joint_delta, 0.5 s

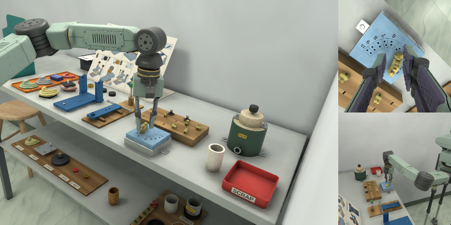R joints -10 105 81 102 73 96 61, 577 -334 83, 0 0 -100, -41 91 0, 26. Torso joints 614. Base. Camera -88 -561 461, 88 20 -43, 27 -96 10

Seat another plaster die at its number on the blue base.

R661520575228510505311500 B500500500
